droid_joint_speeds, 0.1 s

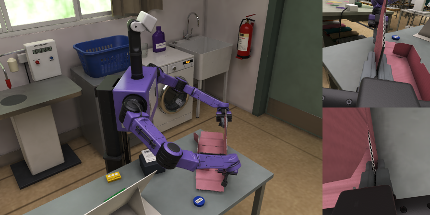R joints 70 47 84 79 -45 -63 -55, 536 -170 846, -3 57 -82, 100 -2 -6, 7. L joints 42 45 119 69 0 -81 -89, 539 141 947, 2 -100 -4, -100 -2 -6, 6. Torso joints 812. Base. Camera 401 -1347 1889, -15 86 -49, 99 15 -3

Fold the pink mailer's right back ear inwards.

[0.00, 0.00, 0.00, 0.00, 0.00, 0.00, 0.00, 1.00, 0.00, 0.00, 0.00, 0.00, 0.00, 0.00, 0.00, 0.95, 0.000, 0.000, 0.000, 0.00]
